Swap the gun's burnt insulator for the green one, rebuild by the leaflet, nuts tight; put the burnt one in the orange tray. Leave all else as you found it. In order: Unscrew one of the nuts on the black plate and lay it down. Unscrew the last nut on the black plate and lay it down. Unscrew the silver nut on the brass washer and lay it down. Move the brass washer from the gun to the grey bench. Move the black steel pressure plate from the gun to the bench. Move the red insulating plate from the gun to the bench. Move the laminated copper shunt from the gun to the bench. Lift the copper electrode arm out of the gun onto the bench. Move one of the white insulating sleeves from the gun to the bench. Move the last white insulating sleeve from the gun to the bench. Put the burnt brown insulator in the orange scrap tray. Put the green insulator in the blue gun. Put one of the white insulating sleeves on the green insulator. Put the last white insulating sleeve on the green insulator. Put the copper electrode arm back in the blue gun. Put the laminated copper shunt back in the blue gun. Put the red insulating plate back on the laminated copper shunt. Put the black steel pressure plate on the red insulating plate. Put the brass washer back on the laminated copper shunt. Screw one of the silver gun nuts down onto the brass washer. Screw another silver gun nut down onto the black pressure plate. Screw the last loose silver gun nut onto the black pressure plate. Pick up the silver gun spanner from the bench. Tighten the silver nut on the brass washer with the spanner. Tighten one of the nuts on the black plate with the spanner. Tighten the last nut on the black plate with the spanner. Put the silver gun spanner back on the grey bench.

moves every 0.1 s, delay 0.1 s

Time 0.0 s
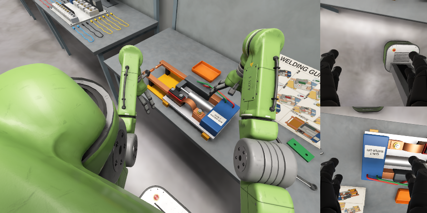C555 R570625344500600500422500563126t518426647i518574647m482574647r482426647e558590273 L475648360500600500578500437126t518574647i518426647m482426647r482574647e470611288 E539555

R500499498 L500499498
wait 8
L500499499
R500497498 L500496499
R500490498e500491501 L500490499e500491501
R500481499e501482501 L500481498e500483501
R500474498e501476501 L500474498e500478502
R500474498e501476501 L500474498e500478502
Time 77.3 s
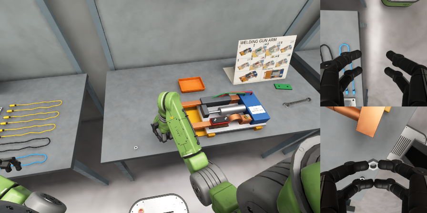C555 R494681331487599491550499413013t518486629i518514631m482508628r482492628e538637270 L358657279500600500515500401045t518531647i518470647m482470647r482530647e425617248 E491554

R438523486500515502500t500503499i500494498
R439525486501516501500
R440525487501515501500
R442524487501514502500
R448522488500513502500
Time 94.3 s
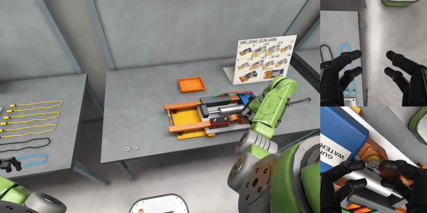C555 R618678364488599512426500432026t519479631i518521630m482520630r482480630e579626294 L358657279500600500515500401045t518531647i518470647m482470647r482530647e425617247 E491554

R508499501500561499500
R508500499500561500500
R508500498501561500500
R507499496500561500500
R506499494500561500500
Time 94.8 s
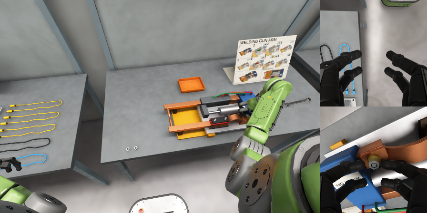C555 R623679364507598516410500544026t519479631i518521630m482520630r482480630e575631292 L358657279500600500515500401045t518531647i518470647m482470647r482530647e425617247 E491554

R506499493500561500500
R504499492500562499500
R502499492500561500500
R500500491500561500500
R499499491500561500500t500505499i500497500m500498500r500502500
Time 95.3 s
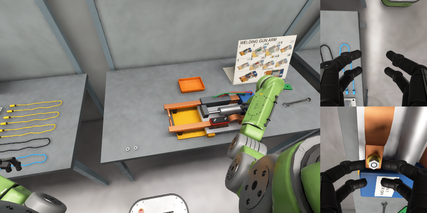C555 R625679361517598503486500599026t519479631i518521630m482520630r482480630e574630294 L358657279500600500515500401045t518531647i518470647m482470647r482530647e425617247 E491554

R497500491500561500500t500507499i500492500m500496500r500505500
R496499492500557500500t500506500i500495500m500496500
R497499495500537500500i500495500m500496500r500505500
R499499497500515500500t500499500i500501500m500496500r500505500
Rt500497500i500501500m500496500
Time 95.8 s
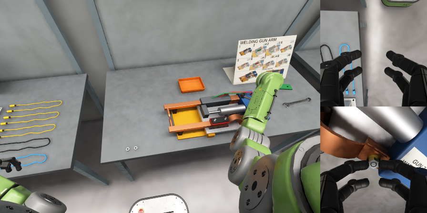C555 R624679357512598488573500569014t519485631i518516631m482516630r482485630e576626299 L358657279500600500515500401045t518531647i518470647m482470647r482530647e425617247 E491554

Rt500499500i500499500m500499500r500501500
R500499500500496500500t500503499i500494498m500497499r500503499
R502499502500476500500t500506498i500491496m500495497r500505497
R503499505500453500500t500506497i500490495m500493496r500507496
R503500506500441500500i500492496m500495497
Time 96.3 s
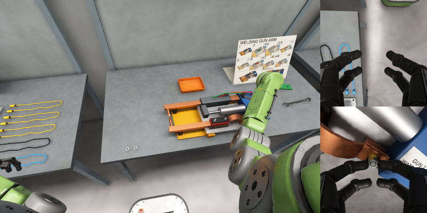C555 R624679358514598490558500581013t519485630i518514630m482510628r482491629e576627298 L358657279500600500515500401045t518531647i518470647m482470647r482530647e425617247 E491554

R501499507500438500500i500490496m500497499r500504499
R499499507500438500500t500505498
R498500507500439500500
R496500506500439500500
R495500505500438500500
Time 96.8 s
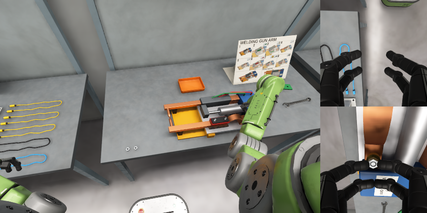C555 R624678363515599507456500590012t519486630i518514631m482508627r482494628e574630293 L358657279500600500515500401045t518531647i518470647m482470647r482530647e425617247 E491554

R494501503501438500500
R493501502501438500500
R492501500500439500500i500491496m500499500r500500499
R492501499500439500500t500504498
R492501497500439501500
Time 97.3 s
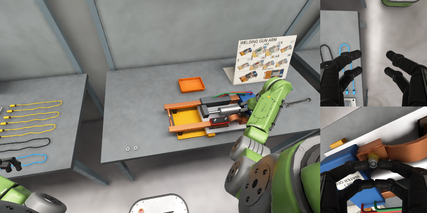C555 R621678365501599517400501502012t519486630i518514631m482508628r482494627e577629292 L358657279500600500515500401045t518531647i518470647m482470647r482530647e425617247 E491554

R493501495500438501500r500501500
R494501493500438500500
R495501492500438500500
R497501491500438500500
R498501490500438501500e507488511
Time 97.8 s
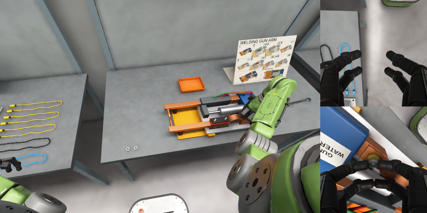C555 R617678363485599508453500412012t519486630i518514631m482508628r482494628e581623296 L358657279500600500515500401045t518531647i518470647m482470647r482530647e425617248 E491554

R500500490500438501500
R502501490500438500500
R503501491500439500500
R505501492499439500500
R506501493499438500500
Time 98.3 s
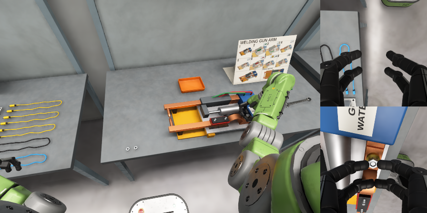C555 R616678359485599493547501412012t519486630i518513631m482508628r482494628e582617300 L358657279500600500515500401045t518531647i518470647m482470647r482530647e425617248 E491554

R507500494499442500500t500503499i500493497
R505500496499464500500t500501500i500498499r500501500
Rt500499500i500501500m500501500r500499500
R500500498500500500500i500502500m500502500r500498500
R499500499500507500500t500498500i500502500m500503500r500497500
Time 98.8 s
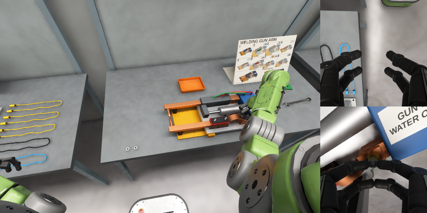C555 R619678356495598484595500468012t519485630i518514631m482508628r482493628e580613302 L358657279500600500515500401045t518531647i518470647m482470647r482530647e425616247 E491554

R497500501500526500500t500497500i500503500m500503500r500497500
R495500503500547500500t500494500i500505500m500507501r500492501
R494499505500559500500t500494500i500505500m500509502r500490502
R495499505500561500500t500497500m500508502r500491502
R497499506500561500500
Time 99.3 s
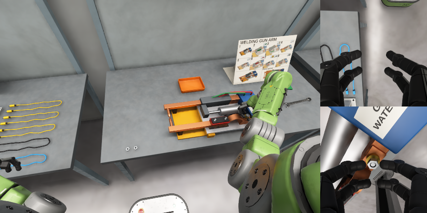C555 R617678358486598490555499416025t519479630i518519631m482516629r482484629e582617300 L358657279500600500515500401045t518531647i518470647m482470647r482530647e425616247 E491554

R498499506501562500500m500503501r500497501
R500499507501562500500
R501499507500561500500t500501501
R503499507500561500500
R505500506500561500500
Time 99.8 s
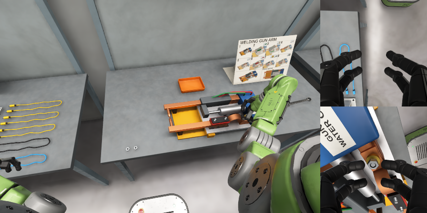C555 R616678362484599507461500408026t519479630i518520631m482520630r482480630e581623296 L358657279500600500515500401045t518531647i518470647m482470647r482530647e425617247 E491554

R506500504500561500500
R507499503500561500500
R507500500500562500500
R508500499500562500500
R508499498501561500500
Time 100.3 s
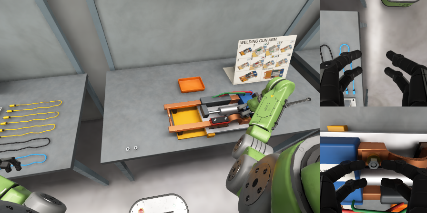C555 R620678365500599517400500502025t519479631i518520631m482520630r482480630e576630292 L358657279500600500515500401045t518531647i518470647m482470647r482530647e425617247 E491554

R508499496500561499500
R507499494500562499500
R506500493500561500500
R504499492500561500500
R502499492500562500500
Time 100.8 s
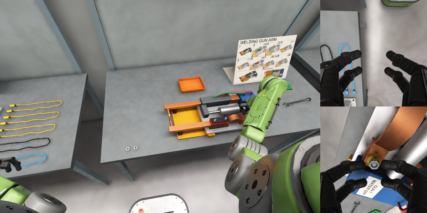C555 R625678362515598508454500589025t519479631i518520631m482520630r482480630e574630294 L358657279500600500515500401045t518531647i518470647m482470647r482530647e425617247 E491554

R500500491500561500500
R499499491500561500500t500503499i500497499m500498500r500503500
R497499491500561500500t500505499i500494499m500495500r500505500
R496499492500557500500t500505500i500495500r500505500
R497499495500537500500i500495500m500495500r500505500
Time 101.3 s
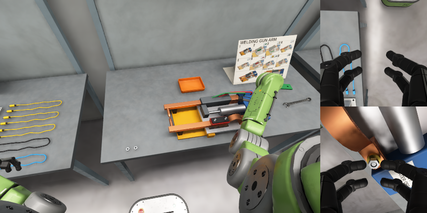C555 R624678358514599490557500582018t519483630i518517630m482518630r482483631e576626299 L358657279500600500515500401045t518531647i518470647m482470647r482530647e425616247 E491554

R499499497500515500500t500503500i500500501m500495500r500505500
Rt500498500i500501500m500495500
Rt500500499i500497498m500498499r500502499
R500499500500496500500t500502498i500493496m500497497r500504497
R502499502500476500500t500505498i500490496m500495497r500506497
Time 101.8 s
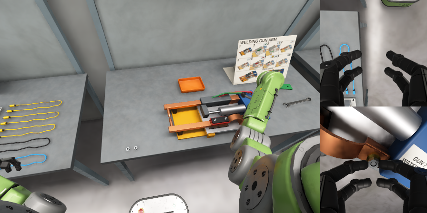C555 R624678357512598487574500567015t519484630i518515630m482512630r482489630e577626299 L358657279500600500515500401045t518531647i518470647m482470647r482530647e425617247 E491554

R503499505500453500500t500503499i500494498m500497499r500503499
R502500506500441500500t500504499i500494498r500502500
R501500506500438500500i500493498
R500500506500438500500
R498501506500438500500t500503498i500493497
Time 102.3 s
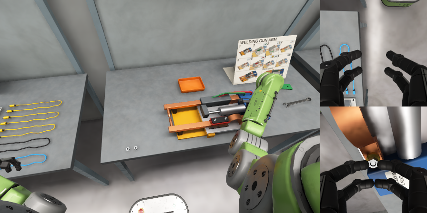C555 R625678361517599500497500600012t519486630i518514631m482508628r482493628e574629295 L358657279500600500515500401045t518531647i518470647m482470647r482530647e425617247 E491554

R496501506500438500500
R495501505500439500500
R494501503501439500500
R493501502501438500500
R492501500500438500500
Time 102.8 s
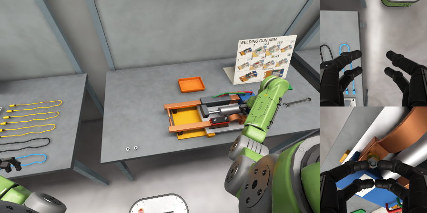C555 R622677365508598516410500544012t519486630i518514630m482508628r482493628e575630292 L358657279500600500515500401045t518531647i518470647m482470647r482530647e425617247 E491554

R492501499500438500500
R492501497500438501500
R493501495500438501500
R494501493500438500500
R495501492500438500500t500502500
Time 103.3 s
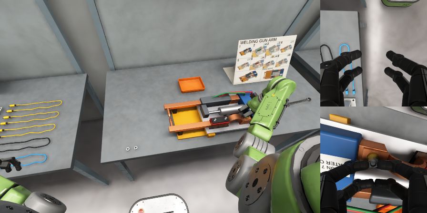C555 R618677365491599515414500450012t519486630i518514630m482508628r482493628e579626294 L358657279500600500515500401045t518531647i518470647m482470647r482530647e425617248 E491554

R497501491500438500500
R498501491500438501500e506487511
R500501490500438501500e505488511
R501501490500438501500
R503501491500438500500
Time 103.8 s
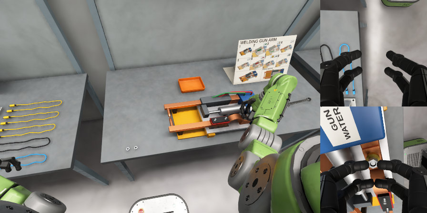C555 R616677360483599499505500400012t519486630i518513630m482508628r482493628e582620299 L358657279500600500515500401045t518531647i518470647m482470647r482530647e425616248 E491554

R505501492499439500500
R506501493499439500500
R507501494499442500500i500495498
R504501496500463500500t500501500i500498499
Rt500499500i500501500m500501500r500499500
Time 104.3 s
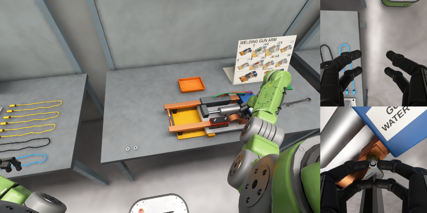C555 R619677356494599484593500463012t519485630i518513630m482508628r482493628e581614302 L358657279500600500515500401045t518531647i518470647m482470647r482530647e425617248 E491554

R500501498500500500500t500498500m500502500r500498500
R499500499499507500500t500497500i500502500m500503500r500497500
R497500501499526500500t500497500i500503500m500503500r500497500
R494499503500547500500t500495500i500506500m500507500r500492500
R494500504500559500500m500508501r500490501
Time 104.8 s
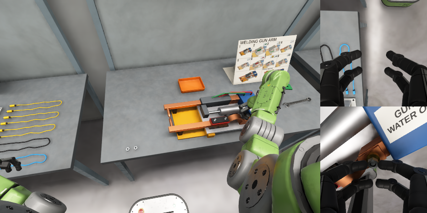C555 R618678357491598485585500447018t519482630i518516630m482512628r482490628e581615301 L358657279500600500515500401045t518531647i518470647m482470647r482530647e425617247 E491554

R495499505500561500500m500507502r500491502
R497499506500561500500t500500501m500505502
R498500507501561500500
R500500507501561500500
R501500507500561500500
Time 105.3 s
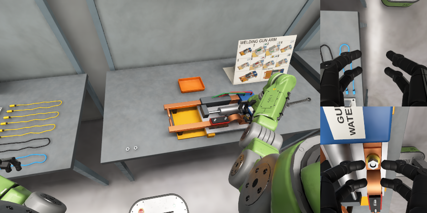C555 R616678361483598501493500400025t519479631i518520630m482520630r482480630e581622297 L358657279500600500515500401045t518531647i518470647m482470647r482530647e425617247 E491554

R503500506500561500500
R505500506500562500500
R506500504500562500500
R507500503500561500500
R508499501500561500500
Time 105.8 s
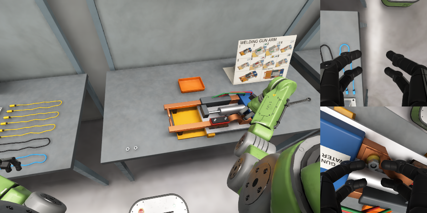C555 R619678365493599516408500460025t519479631i518520630m482520630r482480630e578628293 L358657279500600500515500401045t518531647i518470647m482470647r482530647e425617247 E491554

R508500499500561500500
R508500497500561500500
R508500496500562500500
R507499495500562499500
R506499493500561499500
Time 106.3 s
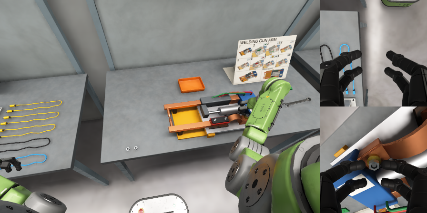C555 R623679364509599514415500553025t519479631i518520630m482520630r482480630e575630292 L358657279500600500515500401045t518531647i518470647m482470647r482530647e425617247 E491554

R504500492500561500500
R502500491500561500500
R500500491500562500500
R498500490500561500500t500505499i500498500m500498500r500502500
R497499491500561500500t500507499i500496500m500495500r500504500
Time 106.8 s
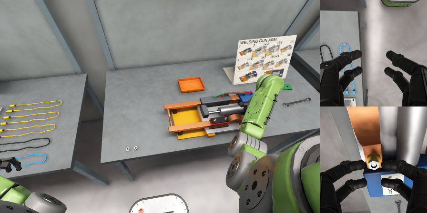C555 R625679359517599497518500598025t519480631i518520630m482520630r482480630e575628297 L358657279500600500515500401045t518531647i518470647m482470647r482530647e425617247 E491554

R496500492500557500500t500506500i500496500r500505500
R497499495500537500500i500496500m500495500r500504500
R499499498500515500500t500497500i500495500m500495500r500504500
Rm500495500r500504500
R500499499500500500500i500501500m500495500r500504500
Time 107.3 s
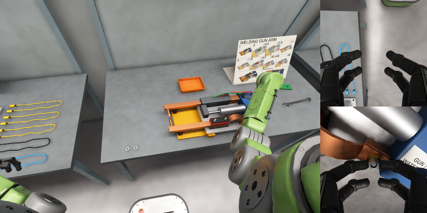C555 R623679357511599487574500567016t519484631i518515631m482513630r482486630e577626299 L358657279500600500515500401045t518531647i518470647m482470647r482530647e425617247 E491554

Rt500501500i500499500m500499500r500501500
Rt500503499i500496498m500498498r500502498
R500499499500497500500t500504499i500494498m500497498r500503498
R501500501500477500500t500504498i500493497m500496498r500504498
R503499504500454500500t500504499
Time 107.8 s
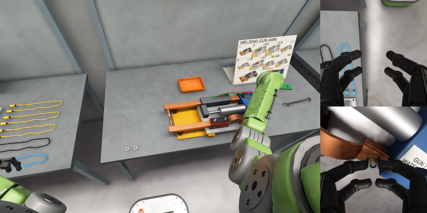C555 R624679357512598487572500570014t519485630i518514630m482509629r482490629e576626299 L358657279500600500515500401045t518531647i518470647m482470647r482530647e425617247 E491554

R503499506500440500500
R502499507500437500500
R499499507501437500500
R498499507501437500500
R496499506500436500500
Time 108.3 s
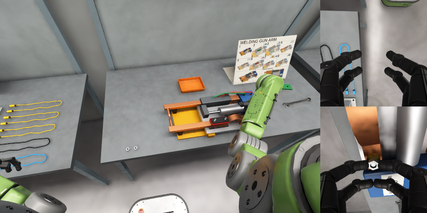C555 R625679361517599504475500597013t519486630i518515631m482507628r482492628e574630294 L358657279500600500515500401045t518531647i518470647m482470647r482530647e425617247 E491554

R495499505500436500500
R493499503501437500500
R492499502501437500500
R492499500500437500500
R492499498500437500500
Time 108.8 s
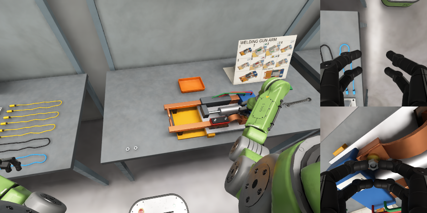C555 R621679365504598517402500520013t519486630i518514631m482507628r482492628e576629292 L358657279500600500515500401045t518531647i518470647m482470647r482530647e425617247 E491554

R492499496500437501500
R492499494500437501500
R494499493500437500500
R495499492500436500500
R497499490500436500500e508488511
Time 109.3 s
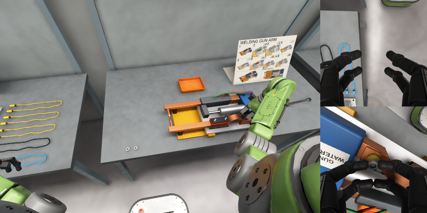C555 R617679363487599510439500421013t519485630i518514631m482507628r482492628e580624295 L358657279500600500515500401045t518531647i518470647m482470647r482530647e425617247 E491554

R499499490500437501500e506488512
R501499490500437501500
R502499490500436500500
R504499491500436500500
R506499492500437500500
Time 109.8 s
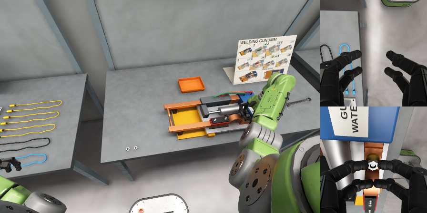C555 R616678358485599492545500411013t519485631i518514631m482507628r482492628e582617300 L358657279500600500515500401045t518531647i518470647m482470647r482530647e425617247 E491554

R507499494500437500500
R508499495500439500500
R505498496500459500500
R502496498500483500500
R500494499
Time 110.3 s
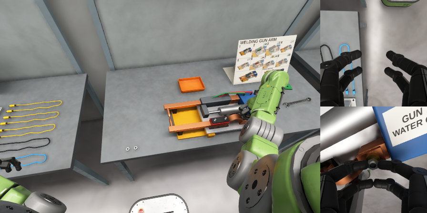C555 R620678356496598483598500480013t519485631i518514630m482507628r482492628e580614301 L358657279500600500515500401045t518531647i518470647m482470647r482530647e425617247 E491554

R500492499500501500500
R498490499500512500500
R496489500500524500500
R497492500500521500500
hold
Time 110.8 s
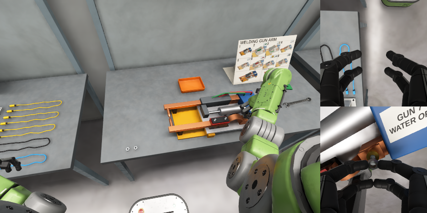C555 R619674356494599484593500463013t519485631i518514630m482507628r482492628e580613301 L358657279500600500515500401045t518531647i518470647m482470647r482530647e425617247 E491554

R500499499500502500500
hold
hold
R495490498
R488482496500502500500
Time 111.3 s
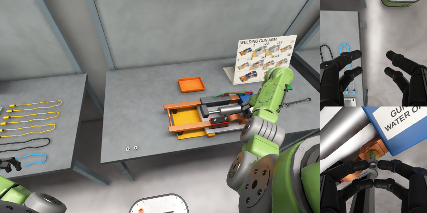C555 R619674356493599484591500459013t519485631i518514630m482507628r482492628e581613301 L358657279500600500515500401045t518531647i518470647m482470647r482530647e425617247 E491554

R469485493500505500500
R451495489499508500500
R438501486499509500500
R433502485499510501500
R432502485499510501500
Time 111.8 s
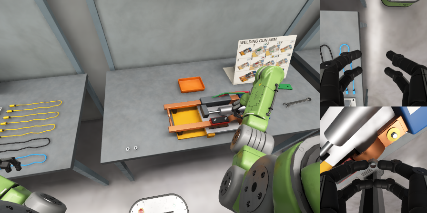C555 R598669352492599486586499449013t519485631i518514630m482507628r482492628e567619291 L358657279500600500515500401045t518531647i518470647m482470647r482530647e425617247 E491554

R432503485499511501500
R433503485499511501500
R434503485499511501500
R433504485500510501500
R433505486500510501500
